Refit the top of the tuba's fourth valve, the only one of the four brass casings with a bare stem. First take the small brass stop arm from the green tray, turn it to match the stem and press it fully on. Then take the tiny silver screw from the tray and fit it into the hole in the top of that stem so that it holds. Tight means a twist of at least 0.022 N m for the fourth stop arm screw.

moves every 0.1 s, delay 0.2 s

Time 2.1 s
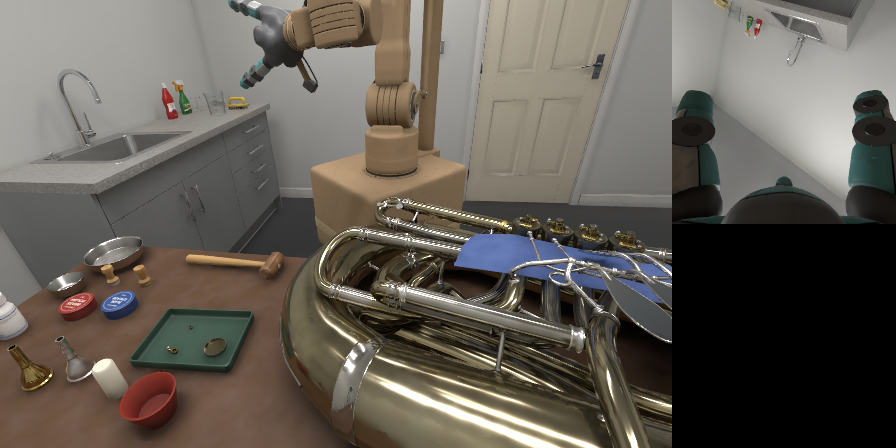C529 R459500440429511569430487430133t500420620i570540620m430540620e536452492

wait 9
R499501499
R495510495499499496500t500504500i497498500m503498500
R489520488497497492500t500507500i494496500m506496500
R483532480494496488500t500510500i491495500m509495500
R479542475492495484500t500511499i491495499m509495499
R476546472491494483500t500511499i491495499m509495499
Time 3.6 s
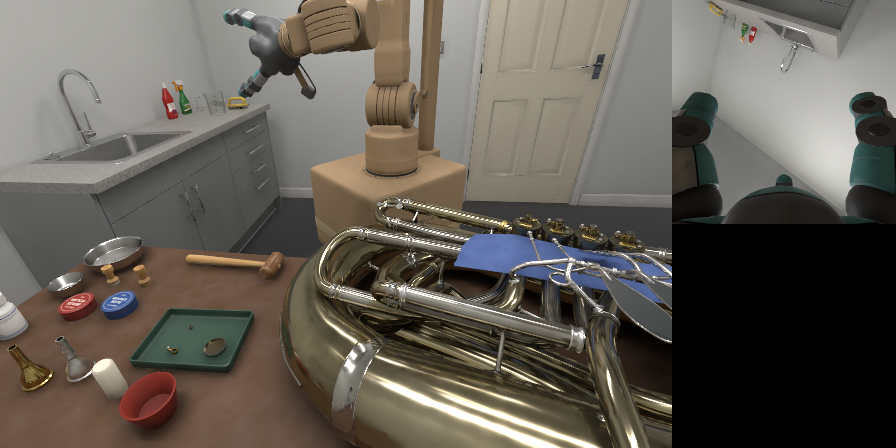C529 R455509435428522566431491428126t500426620i563537620m437537620e533452486

R477546472489493483500t500511499i491495499m509495499
R478545471488493484500t500511500i491495500m509495500
R479545470487494485500t500511500i490494500m510494500
R479546470487494485500t500511500i490494500m510494500
R480546470486494485500t500512499i490494500m510494500
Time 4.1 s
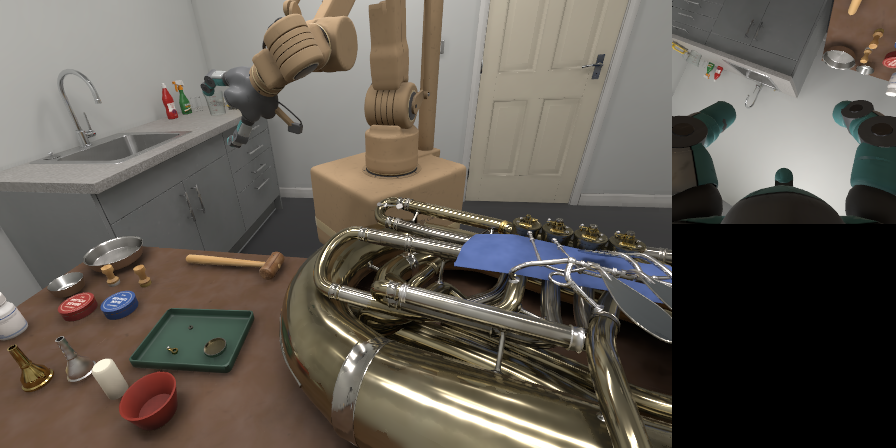C529 R441537418434557549438496422092t500445619i549528620m451528620e524453471

R481545469485495486500t500512496i490494497m510494497
R481545468484495487500t500512494i490494495m510494495
R481545468484495488500t500511492i490494492m510494492
R482545468483496489500t500511493i490494492m510494492
R483545467482497490500t500511496i490494495m510494495
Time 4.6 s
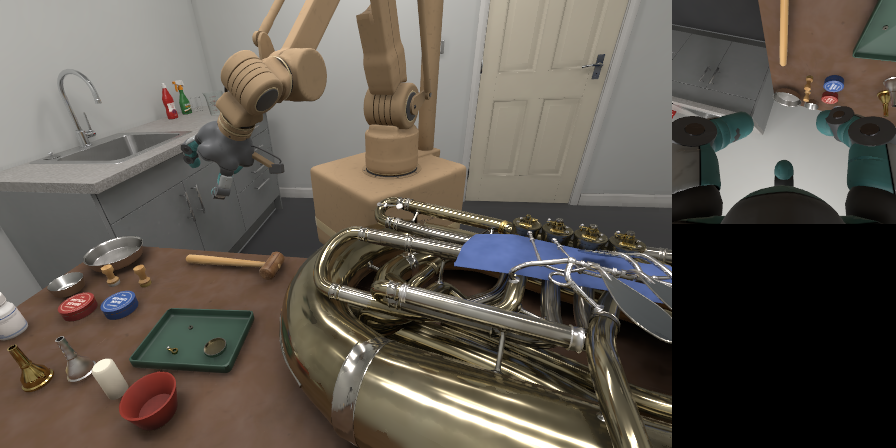C529 R431562401447581525443488419058t500462613i534520614m466520614e512459457

R484545466482497490500t500511498i490494497m510494497
R485545466482497491500t500511500i491495499m509495499
R485545466482498492500t500509500i491495499m509495499
R486545466481499492500i495497499m505497499
R487544466481500493500t500504499i495497499m505497499
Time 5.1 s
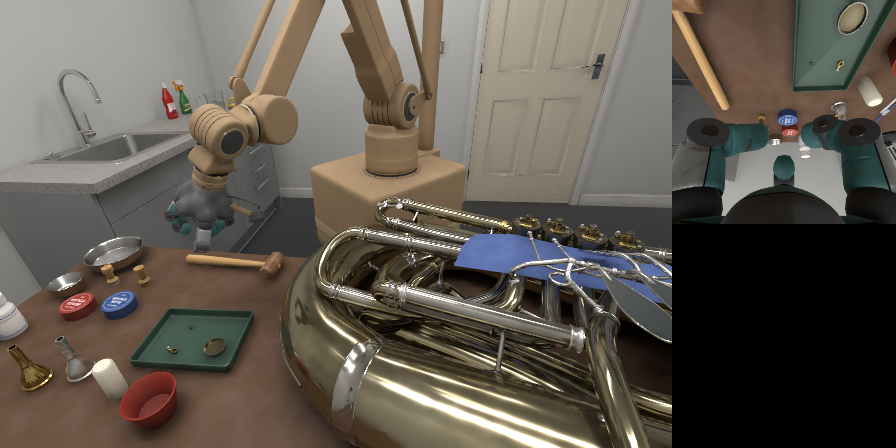C529 R423584384460592498443473422031t500476610i523513610m477513610e497470444

R489540469482500494500i498499499m502499499
R491534473485501495500t500505496i494496495m506496495
R494524480489501497500t500501500i498499501m502499501
R497515488493500498500t500502499i498499499m502499499
R499506495t500504497i495497496m505497496
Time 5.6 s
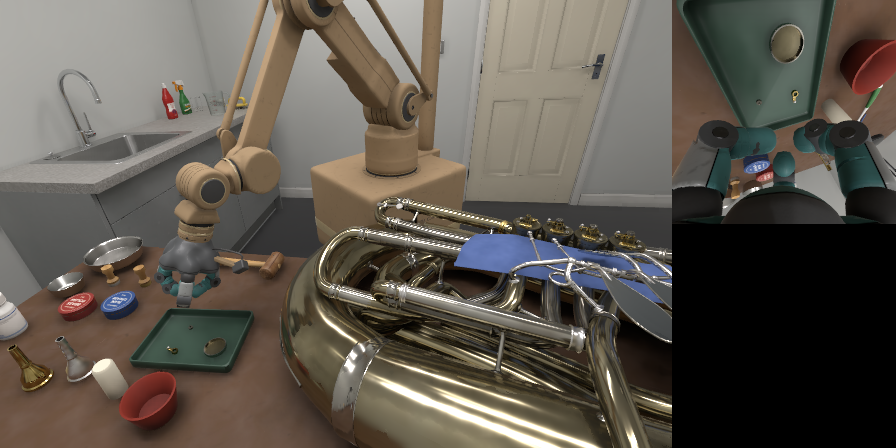C529 R417604369468590472439458433017t500482608i517510608m483510608e484484435

Rt500499500i500500501m500500501
Rt500498502i500500503m500500503
hold
R500500500500502499500
R498502497500512495500i500500501m500500501
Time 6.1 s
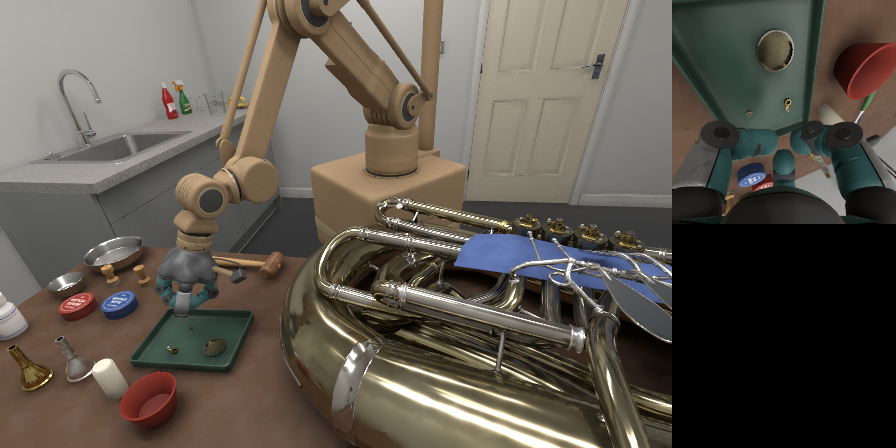C529 R417606367469590469438456434017t500481609i516509610m484509610e483486434

R497504493500523490500
R495507490500533487500
R494509489501540486500
R493511489503544487500
R493513489503545490500
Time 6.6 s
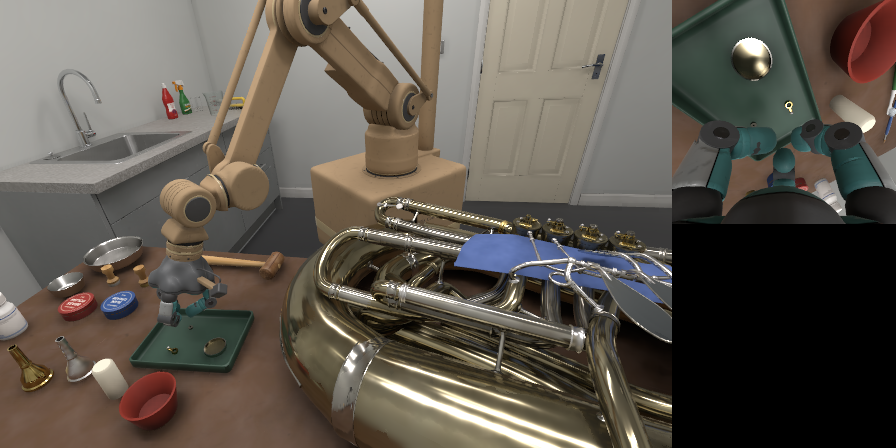C529 R415609364475595483409471471017t500481610i516509611m484509611e481492430

R493517489504544493500
R493521490504540495500
R495519494503526497500
R497514499501512499500
R499507500500504500500
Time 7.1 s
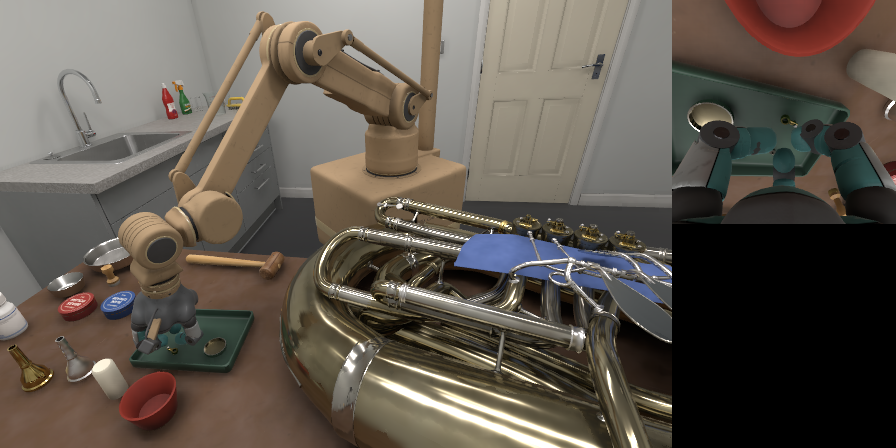C529 R411619358483599505409483538017t500481610i516509611m484509611e477508421

R499502500
hold
hold
hold
hold
R500502500
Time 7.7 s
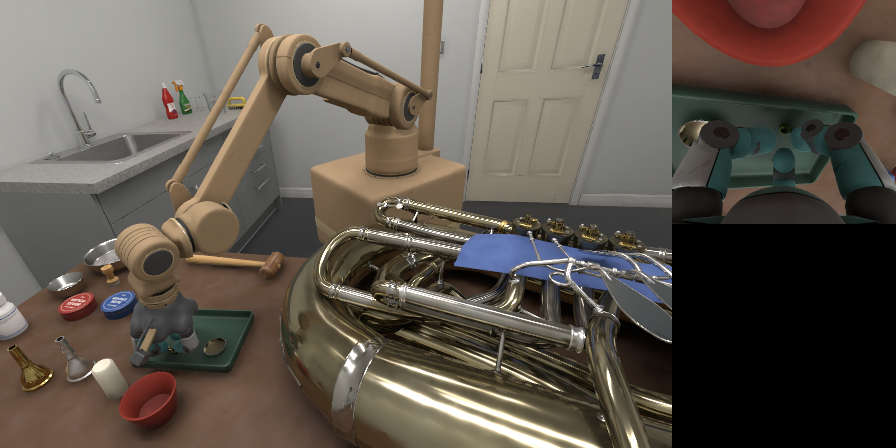C529 R411620358484599505411483541017t500481610i516509611m484509611e477510421

R499505500
R499506500
R499506501500501500500
R499506501
R499506500
R499504500
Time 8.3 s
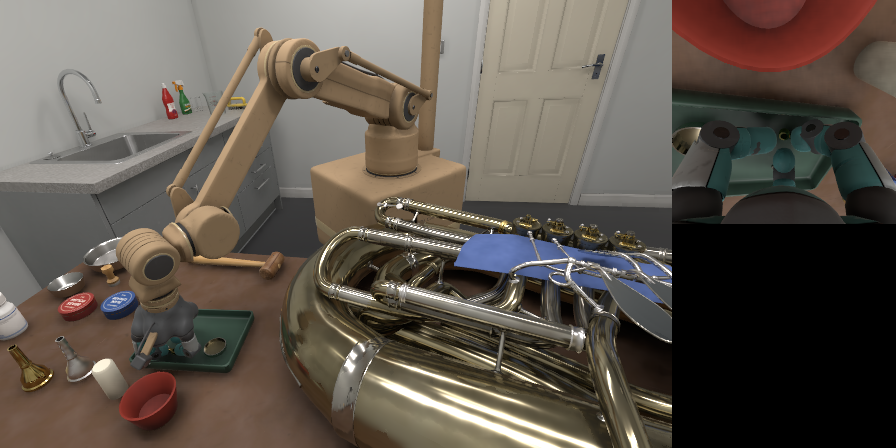C529 R410623359484599505411483542017t500481610i516509611m484509611e476512420

hold
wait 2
Rt500503500i497498501m503498501
Rt500505500i496498500m504497500
Rt500505500i496498500
Rt500505500i497498499m503498499
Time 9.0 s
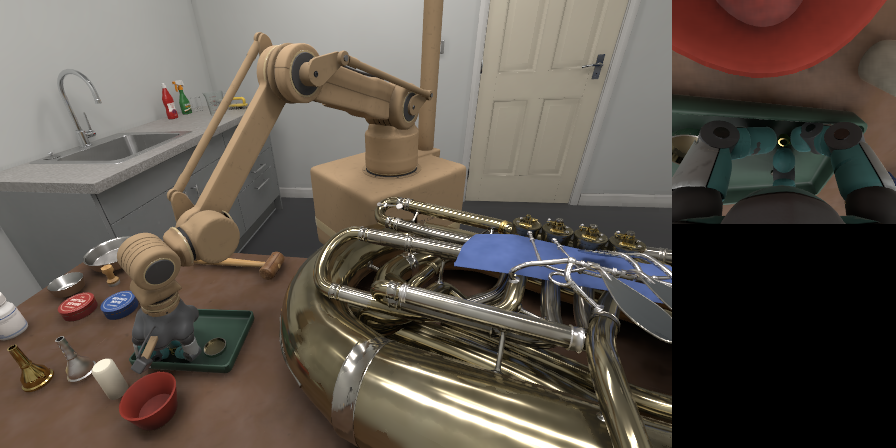C529 R410625359484599505411483542015t500482610i515509612m485509612e476513420

Rt500505500m503498499
Rt500505500i497498499m503498499
Rt500505498m503498498
Rt500500499i497498498m499500500
Rt500501499i498499498m502499498
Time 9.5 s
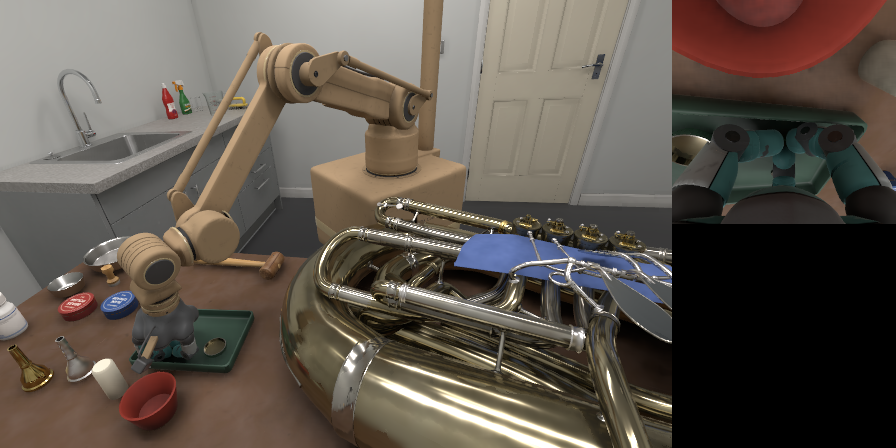C529 R410625359484599505411483542005t500489610i512507611m489507611e476513420

Rt500501499i497498497m503498498
hold
hold
R500488500499500501500
R501474501498499501500
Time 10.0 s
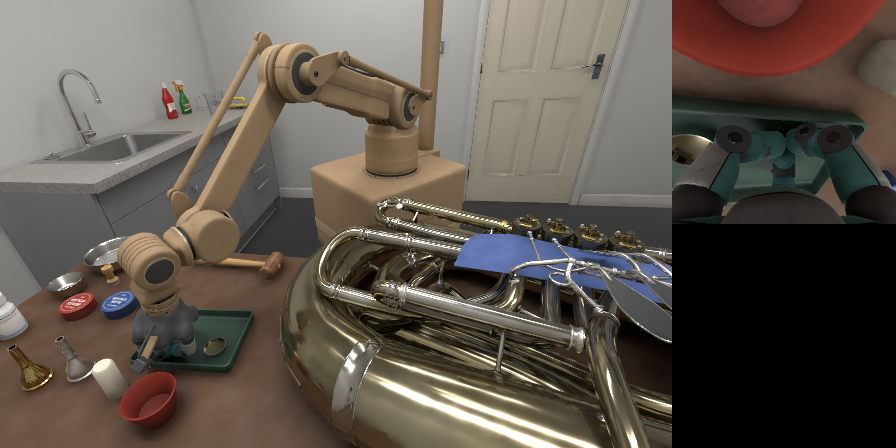C529 R410625359484599505411483542003t500490609i511507611m489506611e476513420

R503459503496498502500
R504449504494498503500
R505444505492497504500
R505443506490496505500m503498497
R506443507489496506500t500502498
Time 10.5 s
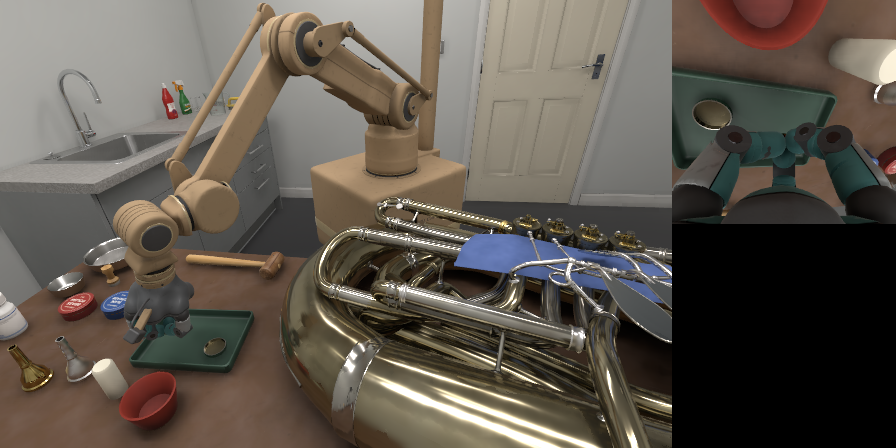C529 R411606360480598498410483541003t500490609i511507611m489506611e482494428

R507444506489496506500i496498496m504498496
R512446503489495506500
R519449500490494506500
R529454494491492506500
R537460489493491505500
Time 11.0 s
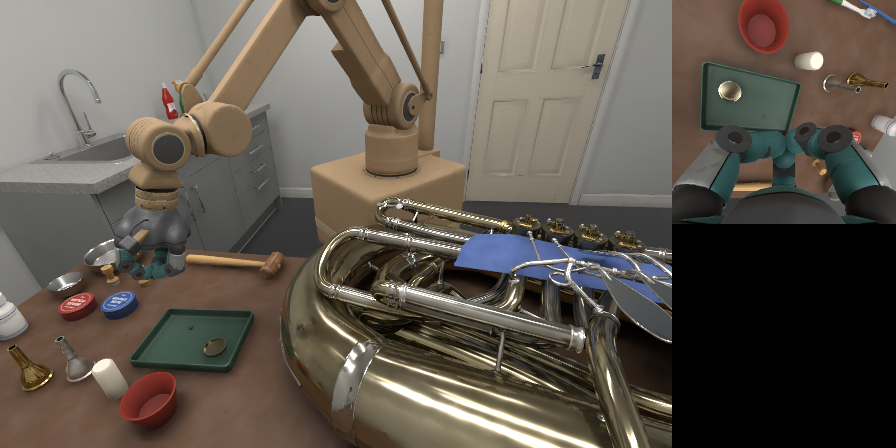C529 R417573362471592475409481536003t500490609i512507611m489506611e495471443

R543466485495489504500
R546472484496488503500
R549476484497488502500
R550479485498488502500
R552483486499487502500
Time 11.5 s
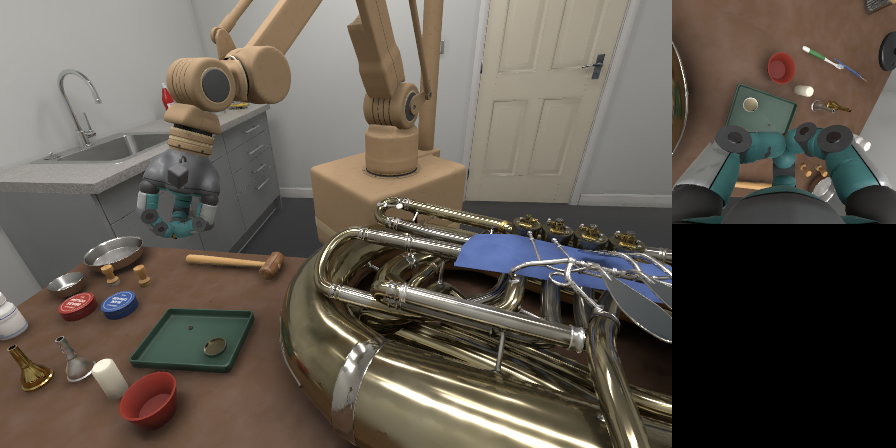C529 R438556355470587462405477521003t500490609i512507611m489506611e510460453

R553485488499487501500
R554487489500487501500
R554488491500487501500
R555490493500487501500
R555491496501487501500
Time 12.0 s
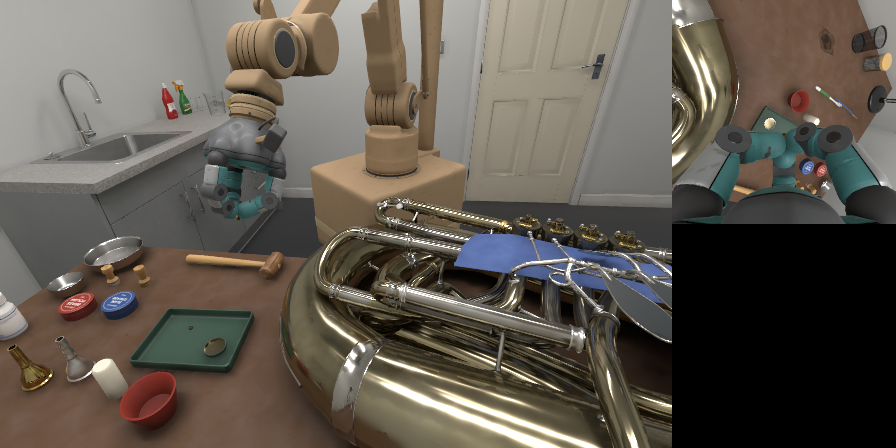C529 R467548348477586455403474499003t500490609i512507611m489506611e521456460

R556492498502487500500
R556493499502486500500
R555494502502486501500
R556494505502486501500
R556495507502485500500
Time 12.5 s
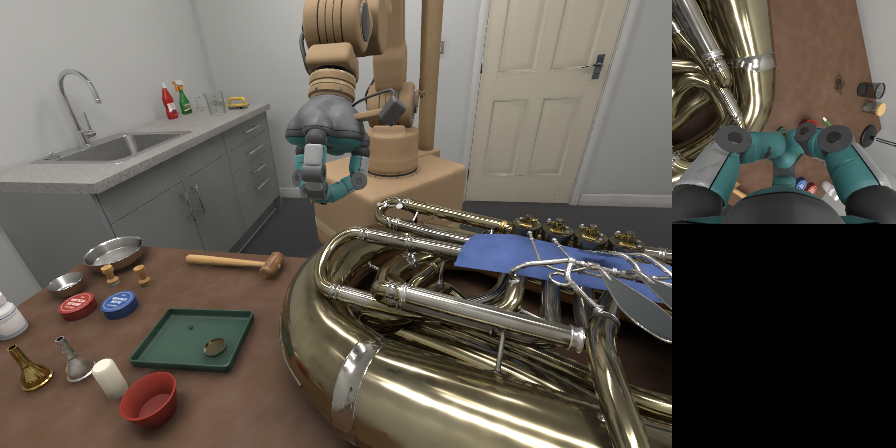C529 R500543347488587453408472472003t500490609i512507611m489506611e529453468

R555497509503485500500
R554498512504485501500
R554500514505485501500
R554502517507485501500
R553504518508485501500
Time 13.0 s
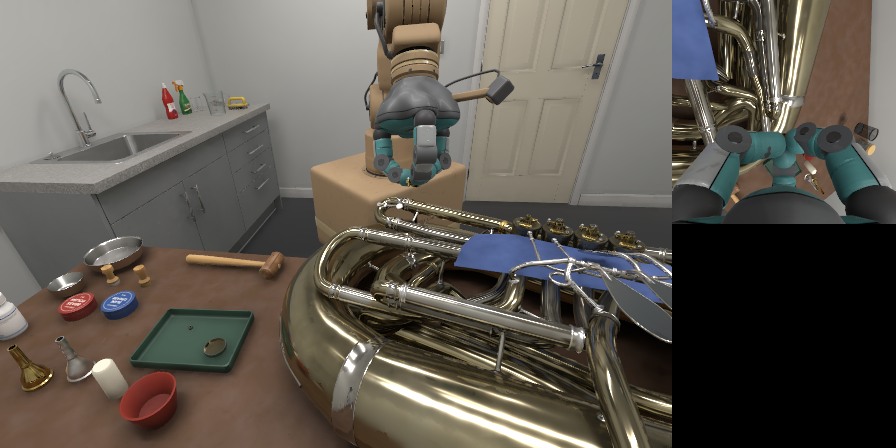C529 R527542352498589455419472449003t500490609i512507611m489506611e532452475

R552507520509484501500
R550511522511484502500
R547517524513484503500
R544522523515485503500
R537525520517487504500
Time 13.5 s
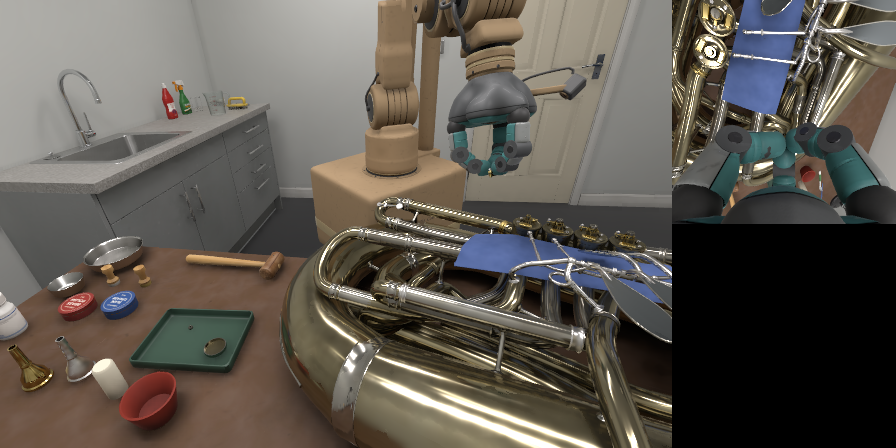C529 R555546363504596471438480424003t500490609i512507611m489506611e535452474

R530526516517489505500
R519522510513493504500
R510515506509496502500
R503507503
Rt500501499i497498497m502499497
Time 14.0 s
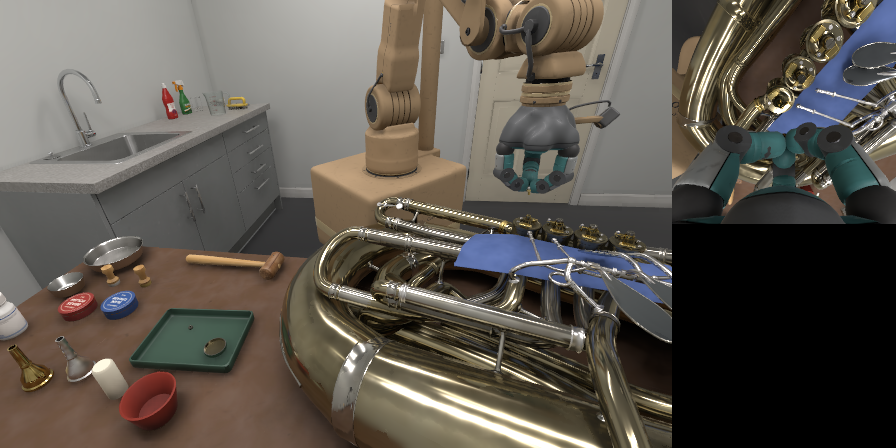C529 R572559372500600498456498410003t500490609i512507611m489506611e541455461

R500500500501500500500
hold
Rm503499498
R500500500500498500500
R501502500501489501500
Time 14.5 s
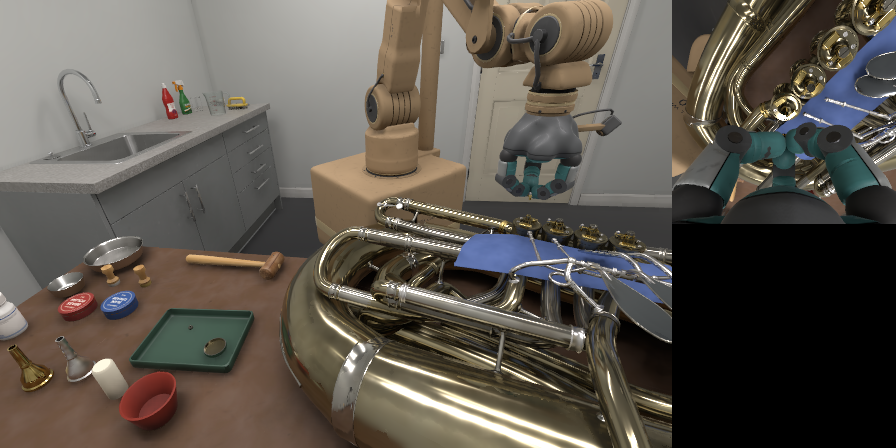C529 R572559372500600500456500410003t500490609i511507611m489506610e541456460

R502504500502478502500
R502506499503468503500
R502507499504462504500t500502499
R503508500504459504500i496498496m504498497
R503508500503459504500m504498497
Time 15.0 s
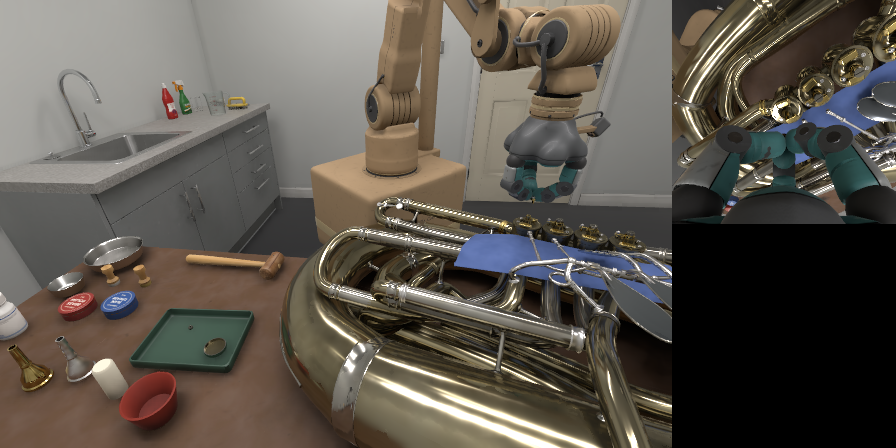C529 R573562372495600503500503400003t500490609i512507611m489506611e543457456

R502507500503459504500t500502498m504498497
R502507499504462504500
R502507499503476503500m504499497
R501506500
R500504501500499500500m503499497
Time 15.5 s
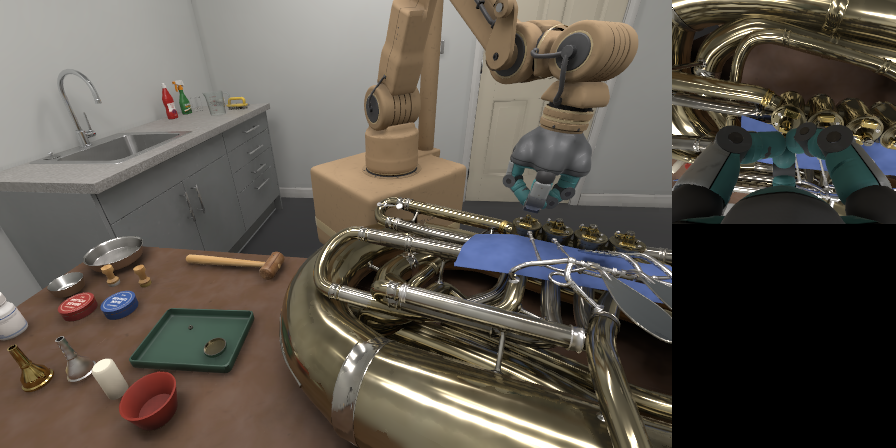C529 R574566371486599503560511420003t500490609i512507611m489506611e546459453

Rt500501499i497498497m502499498
hold
R500499500
hold
hold
R500501500
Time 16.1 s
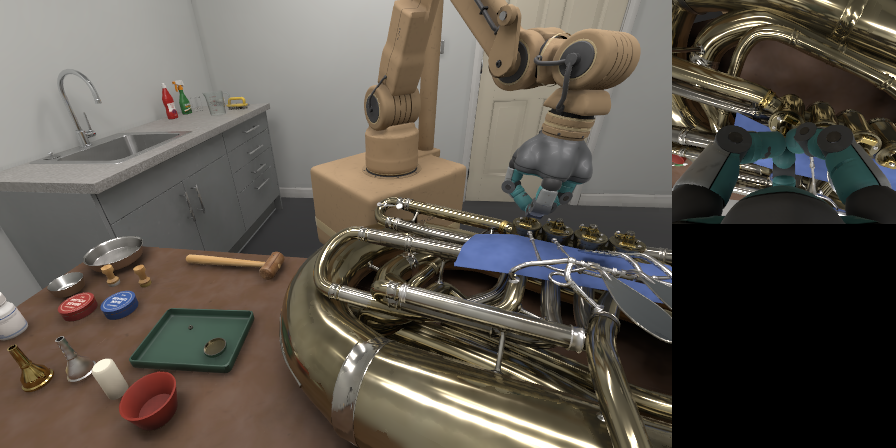C529 R574567372486599503562511422003t500490609i512507611m489506611e547459452

R500502500
R500504500
R500504501
R500504501
R500505500m503499498
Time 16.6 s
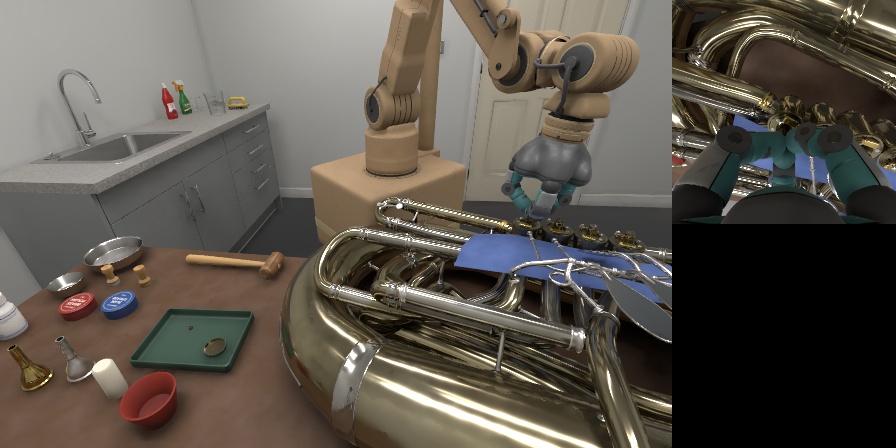C529 R574568372486599502562511422003t500490609i512507611m489506611e547459451

R500500500t500502499i496498496m504499497
Rm504499497
Rm504499497
Rm504499497
hold
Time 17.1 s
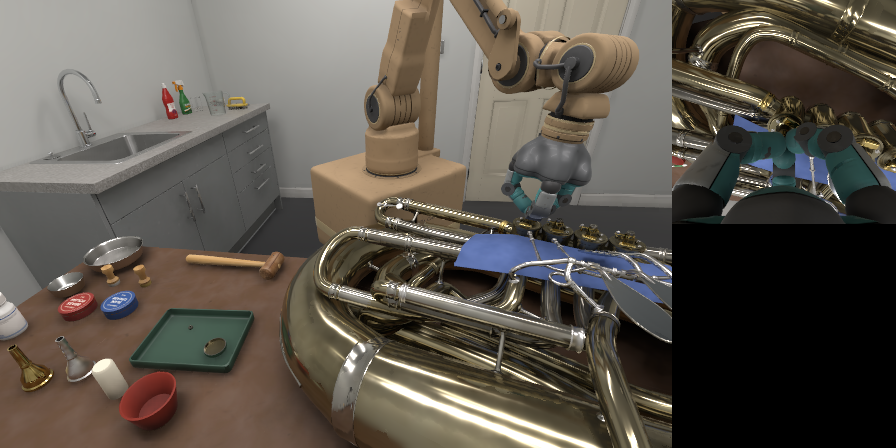C529 R574568372485599503562511422003t500490609i512507611m489506611e547459452

hold
Rm504499497
R499501499m504499497
R499502499m504499497
Rm504499497
R500503500
hold
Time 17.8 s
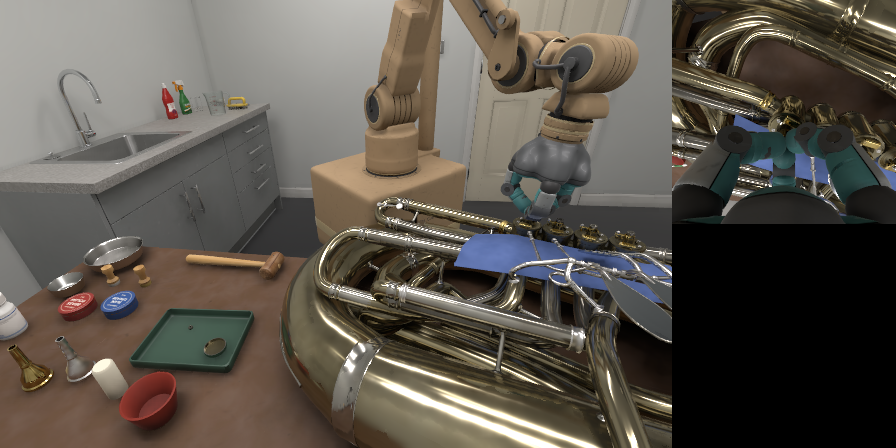C529 R574568372485599503562511422003t500491609i512507611m489506611e547459451

hold
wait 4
R500502499
hold
R499503499
hold
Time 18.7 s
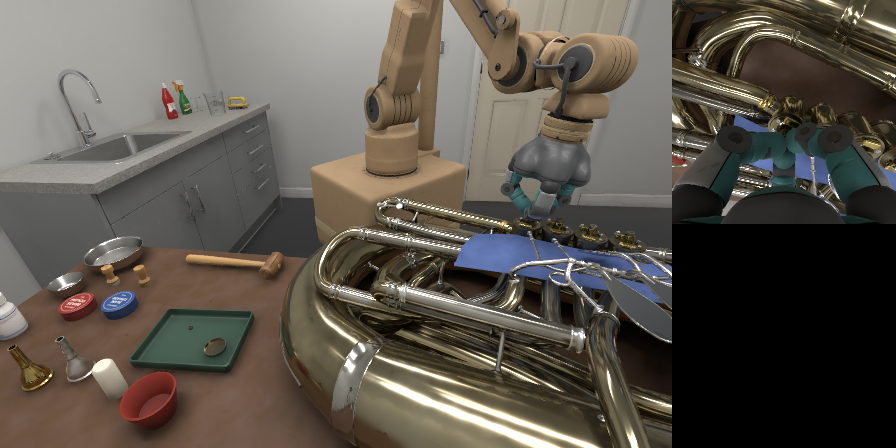C529 R574568372485599503562511422003t500491609i512507611m489506611e547459451

R500502499
hold
hold
Rt500501499i495498496m504499497
Rm504499497
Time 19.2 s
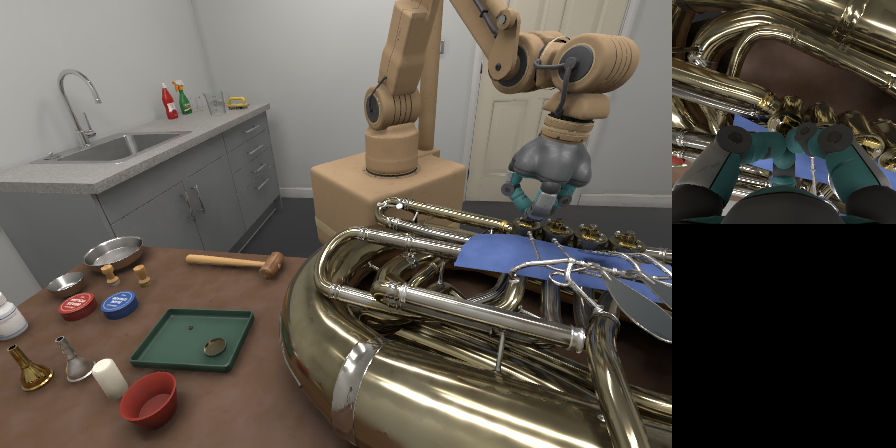C529 R574568371485599503562511422003t500491609i512507611m489506611e547460451

R499502499m504499497
Rm504499497
R499502499m504499497
R499502498m504499497
Rt500501500m504499497
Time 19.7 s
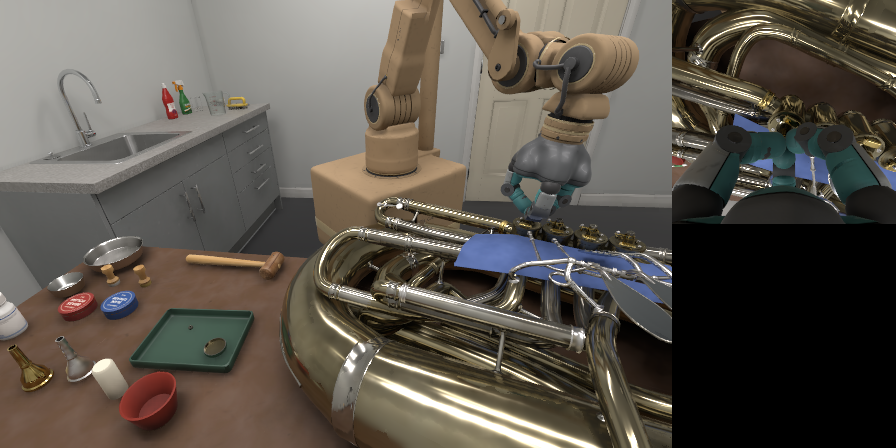C529 R574568371486599503562511422003t500490608i512507611m489506611e547460451

R499501499i496498496m504499497
R499501499i495498496m504499497
Rm504499497
Rm504499497
Rm504499497
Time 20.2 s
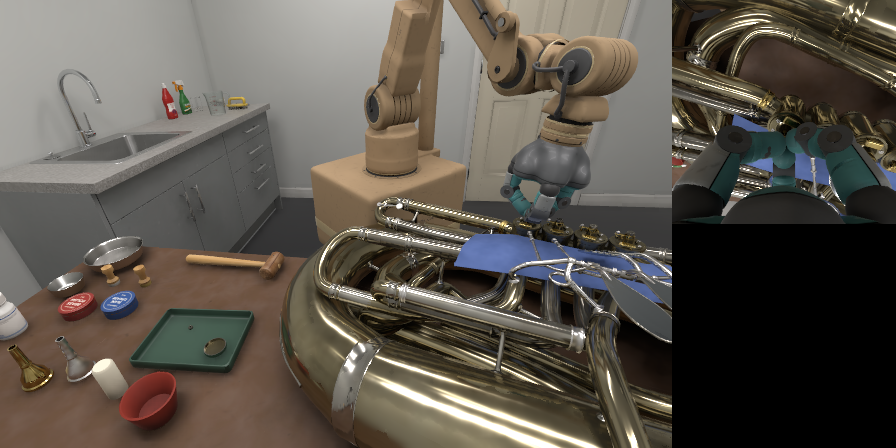C529 R574569371486599503562511422003t500490609i512507611m489506611e547460451

Rm504499497
Rm504499497
R499502499m504499497
R499505500m504499497
R499507500m504499497
R499508500i495497495m504499497
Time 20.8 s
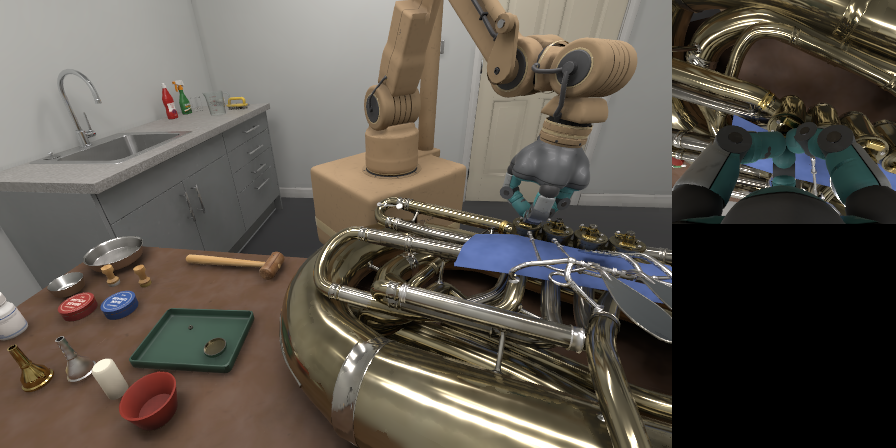C529 R574570371486599503562511422003t500490609i512507611m489506611e547460450

Rt500502499i496498497
hold
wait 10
R499509499
hold
R499510499
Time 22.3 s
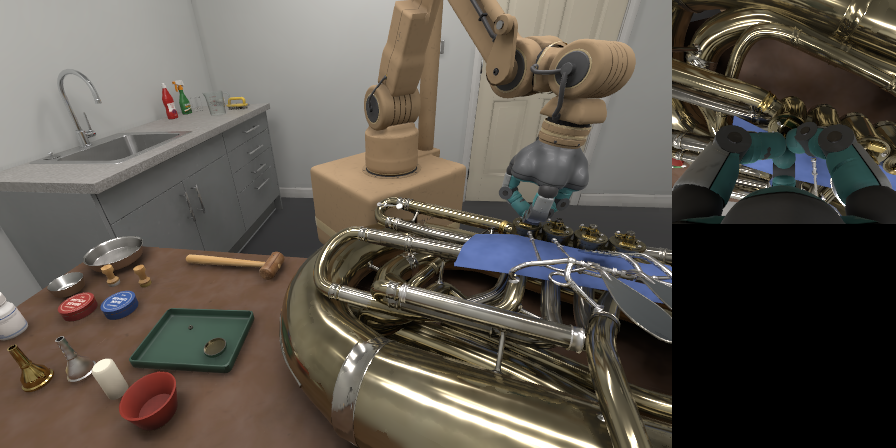C529 R573570371486599503562511422003t500491608i512507611m489506611e547460450

hold
hold
R499509499
hold
hold
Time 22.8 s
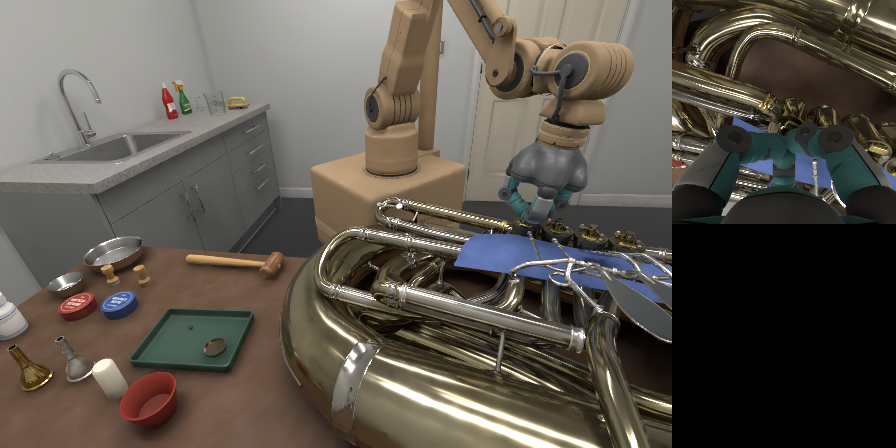C529 R573570371486599502562511422003t500491607i512507611m489506610e547460450

R500503499t500501500i497498498m502499498
R499505499i499500499m501500499
R499506499t500499500i501500500m499500500
R499504499
R499501499t500498500i501501501
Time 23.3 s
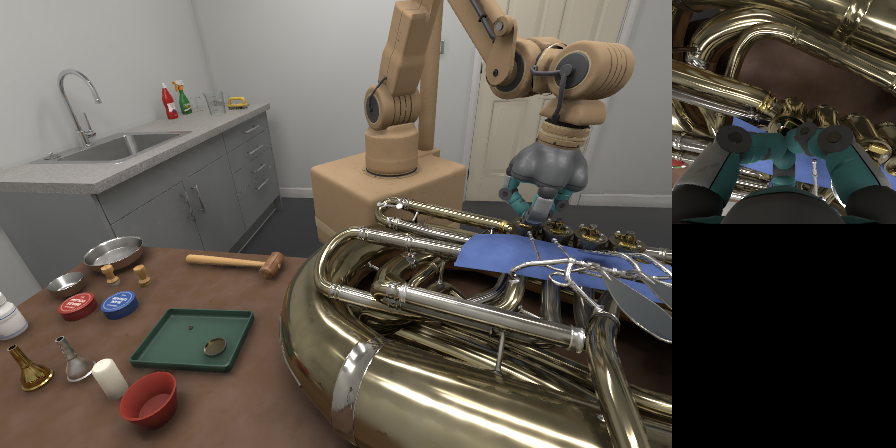C529 R573570371486599502562511422003t500491607i512507611m489506610e547460450

R499496499m499501501
R500487499t500495500i504502500m497502502
R501480501t500493501i506503497m496502502
R501480501t500493502i505503498
R501484500i502501500
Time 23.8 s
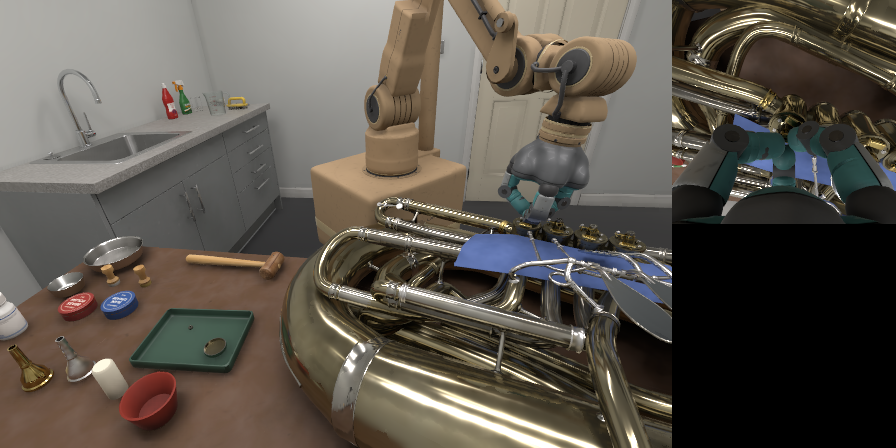C529 R573566371486599503562511422010t500486607i515509611m487508611e546459453

R500491500i499499503
Rt500499501
hold
hold
R494490497495502497500
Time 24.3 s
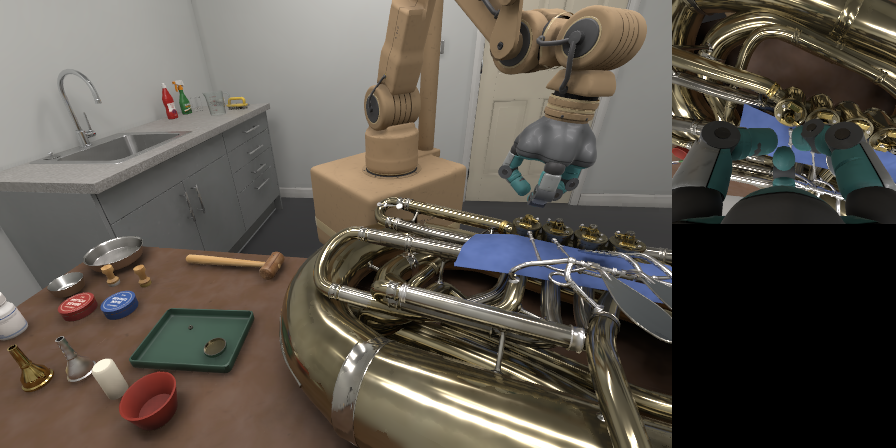C529 R574561371486599503562511422016t500482609i516509612m485509612e545458455

R486479493489505493500
R473471488484510490500
R462469482481514488500
R455472479481516489500
R450478479483517492500
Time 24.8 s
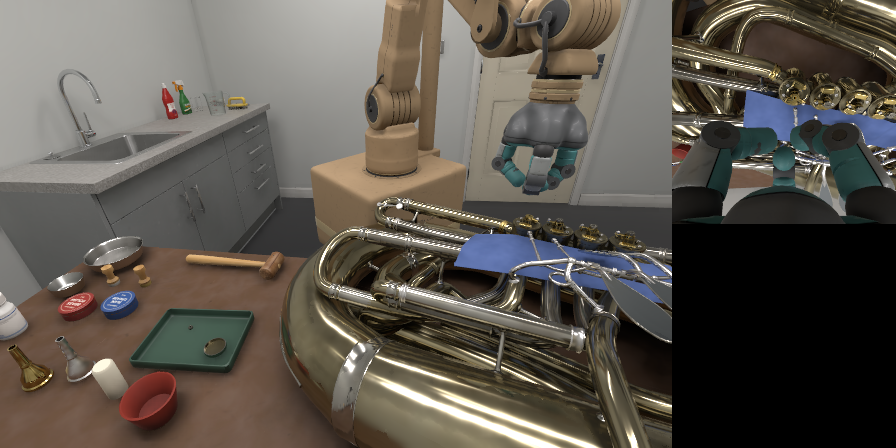C529 R566552367496599486553491416015t500482609i516509613m485509612e537453468

R447484480487518494500
R445489482489519495500
R444493484490518496500
R443496487492518497500
R442498490494518498500
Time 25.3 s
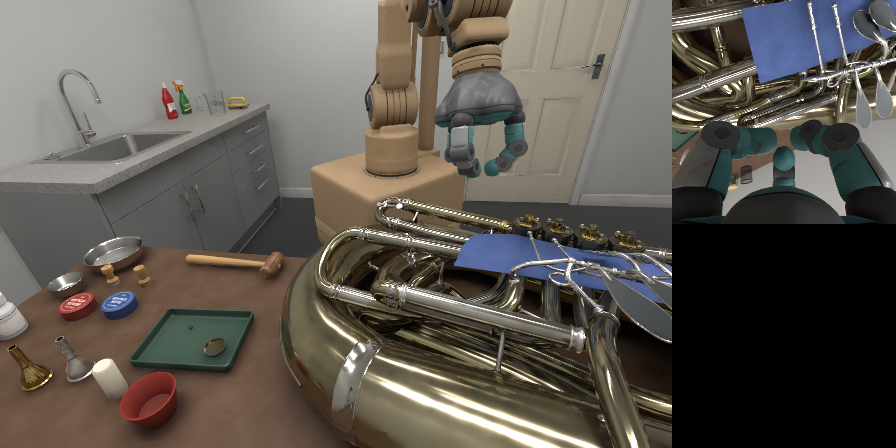C529 R538542356501592462522462410015t500482609i516509613m485509612e533452476

R441500492495517498500
R441502495496517498500
R441504498496517499500
R441505501497516499500
R441506503498516499500
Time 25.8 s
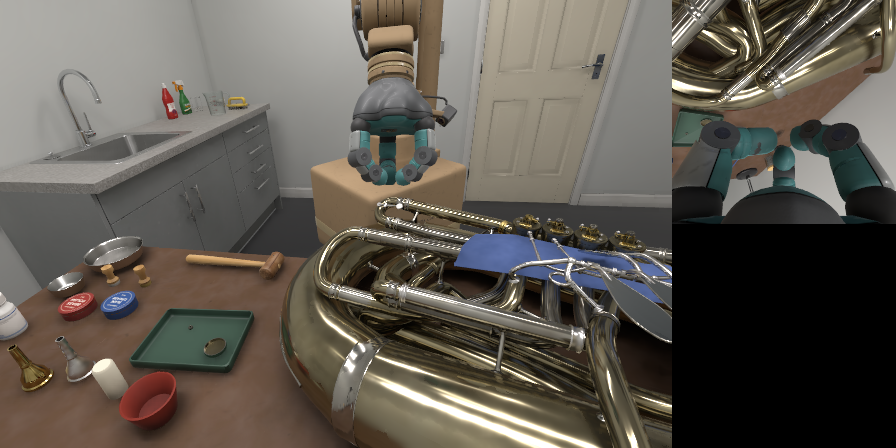C529 R507542352492588454491453412015t500482609i516509613m485509612e530453473

R441508505499516499500
R442510508499516499500
R443512511499516499500
R444513513499516499500
R446516515499516498500
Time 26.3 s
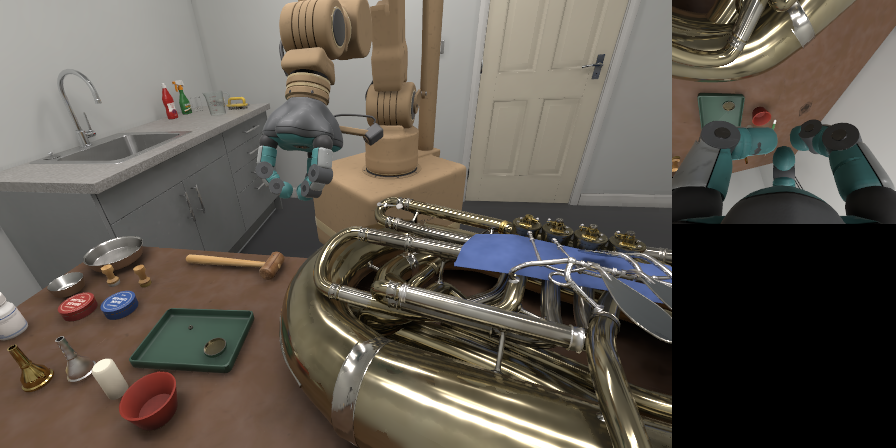C529 R476546355481587455465451420015t500482609i516509613m485509612e524454466

R447519516500516498500
R449523518500515498500
R451526519500515498500
R454530519500515497500
R457534519500514497500
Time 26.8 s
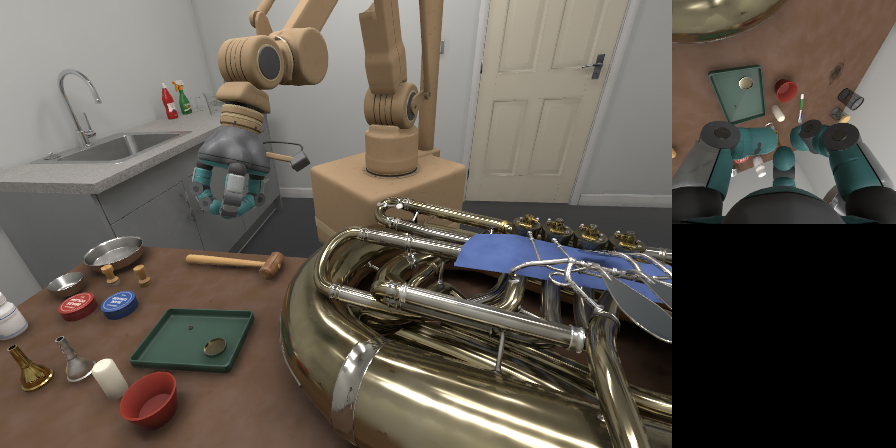C529 R447557363473587460442452434015t500482609i516509613m485509612e513458459

R461538518501513497500
R465541518501512496500
R469546515501512496500
R473549513502511495500
R479552510502510495500
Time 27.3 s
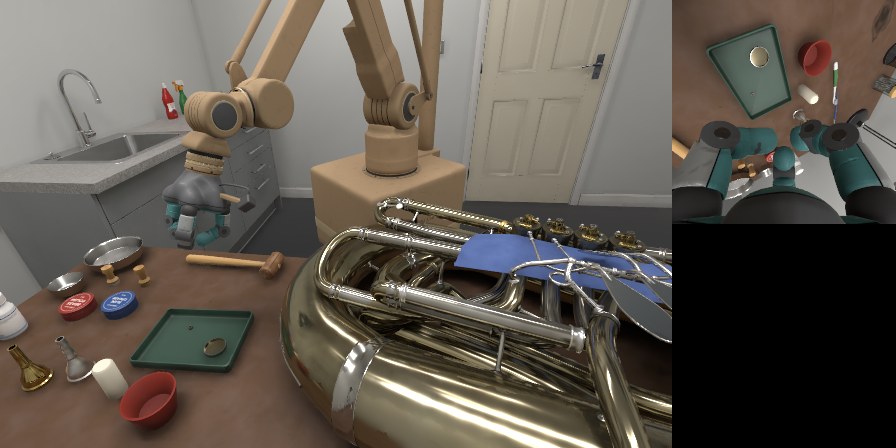C529 R426577373470589467425456451015t500482609i516509613m485509612e497468448

R484553507502508495500
R488549504502506495500
R492542501502505496500
R497530500502504497500
R499518499
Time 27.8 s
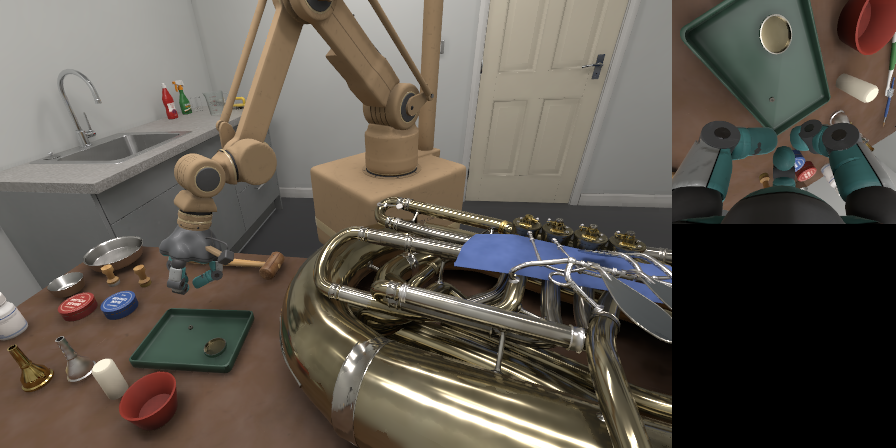C529 R416607377473593475414465463015t500482609i516509613m485509612e481485437

R500507499
R500502500
hold
hold
R498503498504500495500
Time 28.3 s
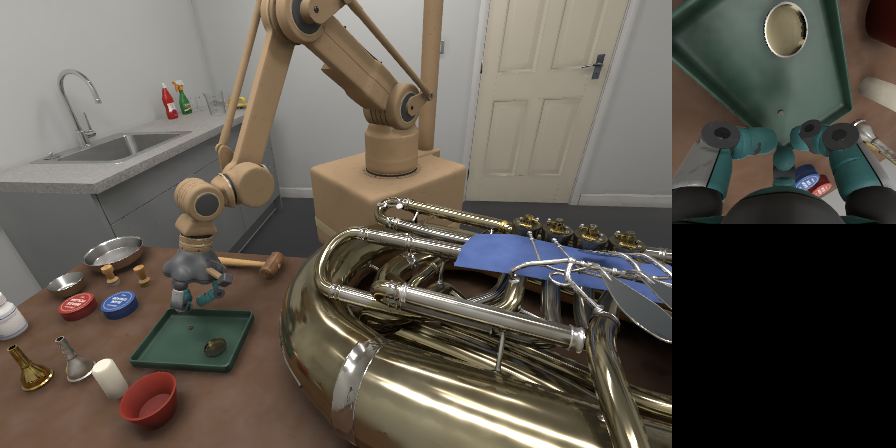C529 R415612377474594476413467464015t500482609i516509613m485509612e479489435

R495507497509500490500
R492514494513500486500
R491520493515500484500
R494521495512500487500
R496518498507500493500
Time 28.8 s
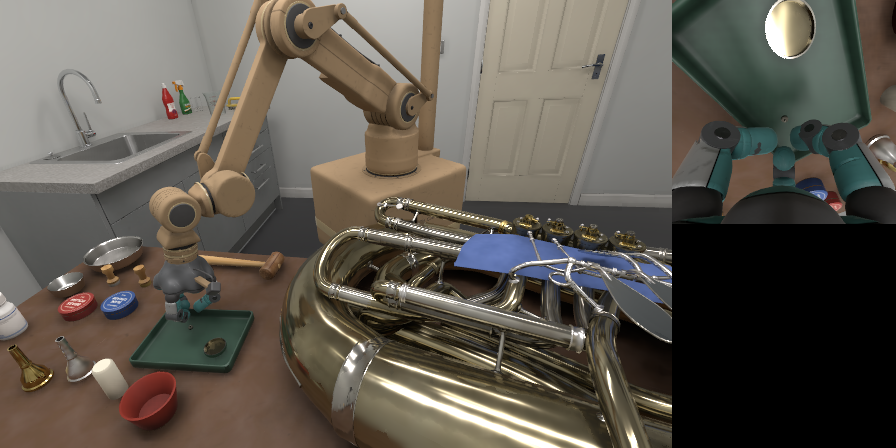C529 R412619374495600496409494460015t500482609i516509613m485509612e474499431

R499513500503500497500
R500508500
R500505500
R500502500
R500501500
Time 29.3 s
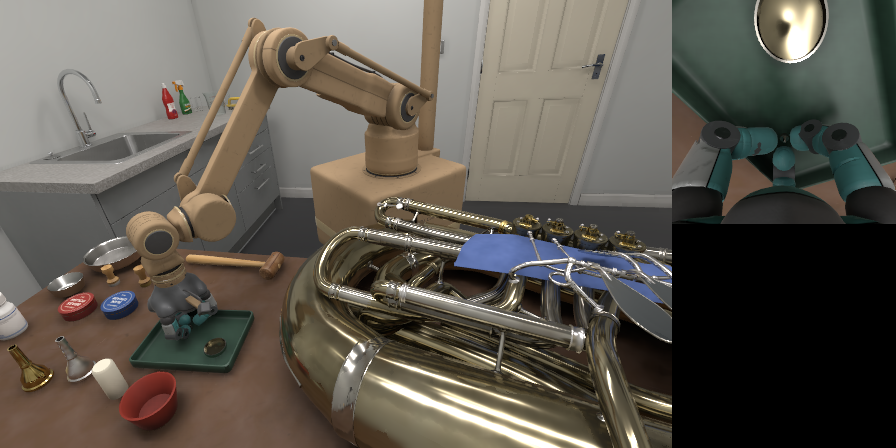C529 R412625374500600500408500460015t500482609i516509613m485509612e471507428

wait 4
R500500500
hold
hold
Rt500503500i497498499m503499499
Rt500505500i496498498m504498499
Rt500505500
Rt500505500i497498499
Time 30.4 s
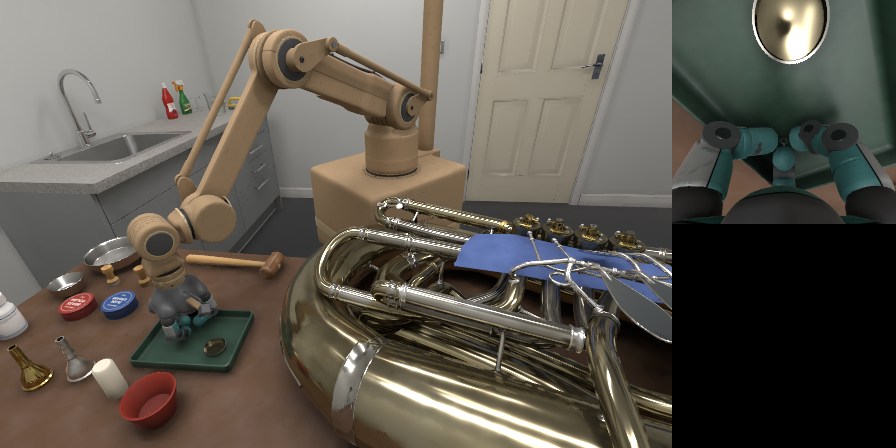C529 R412625374500600500408500460011t500484610i514508612m486508612e471507428

Rt500505500i497498499m503498498
Rt500505499i497498499m504498498
Rt500504498i497498498
Rt500503498i496498497m503498498
Rt500501499i498499498m501499498
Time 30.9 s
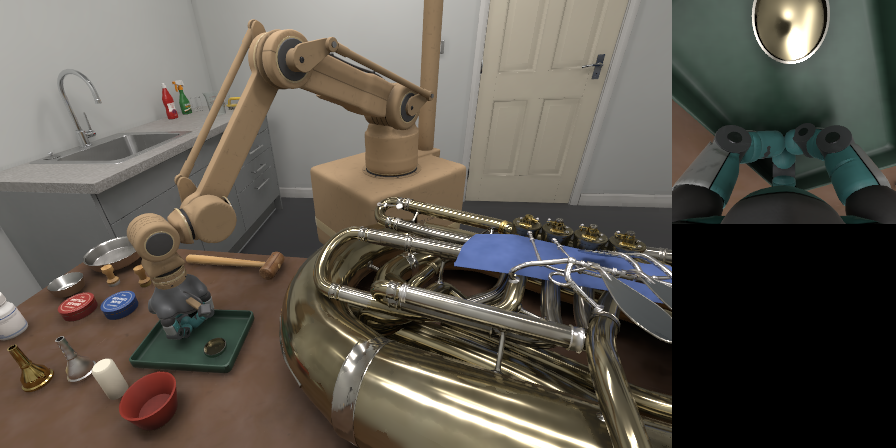C529 R412625374500600500408500460002t500490609i510506611m490506611e471507428

Rt500502498i496498496m504498496
hold
Rt500503498
hold
R501498500
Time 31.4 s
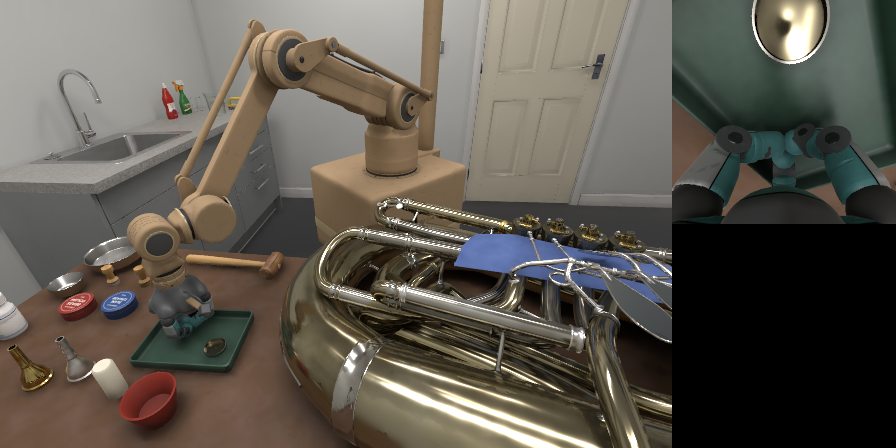C529 R412625374500600500408500460001t500490609i510506611m490506610e471507428

R501493500
R504489497
R508487493
R512489489
R515492487
